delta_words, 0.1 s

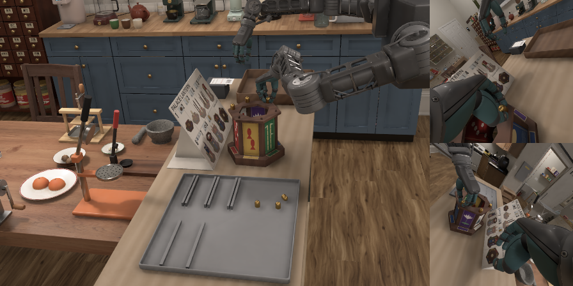R 77 692 1991, 0 100 0, -59 0 -81, 28, tips 15 26 124, 24 68 125, 6 69 125, -10 41 66. L 154 777 1746, 0 100 0, 72 0 -69, 9, tips 15 -34 124, 23 -59 125, 6 -58 125, -10 -42 56. Base. Camera 988, -4 48 88, 100 7 0

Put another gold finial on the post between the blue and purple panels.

R right 0 close 1t500500500i500500500m500499499r500500500 L right 0 close 9t501494498i500503499m500503499r500500500 B500500500
